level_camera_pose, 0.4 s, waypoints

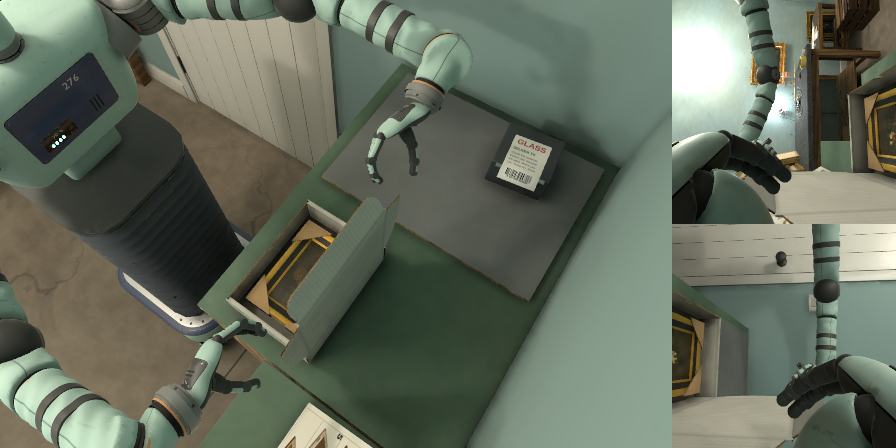R -153 695 127, 69 70 18, 3 -28 96, 58, tips 13 4 105, 18 74 105, 4 74 105. L 63 695 428, 5 70 -72, 89 29 34, 58, tips 13 -4 105, 18 -74 105, 4 -74 105. Base. Camera 925, -5 90 43, 100 5 0
R462674282569570518503472596058t500500500i500500500m500500500 L516674357505570428589529534058t500500500i500500500m500500500 B500500500

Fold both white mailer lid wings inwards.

R474684288571570513510472595058 L514684344511570429587528541057
